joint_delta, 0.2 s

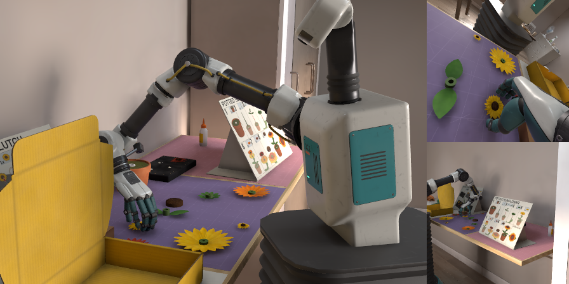R joints -51 141 79 -8 72 25, 444 -330 19, -1 -1 -100, -65 76 0, 63, tips 15 8 124, 21 86 125, 4 86 125, -12 86 122, -26 84 110. Torso joints 225. Base. Camera 544 1040 573, -20 -95 -24, -98 21 2

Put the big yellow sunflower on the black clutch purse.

R493501500503492496499t500500500i500500500m500500500r500500500l499504499 B500500500
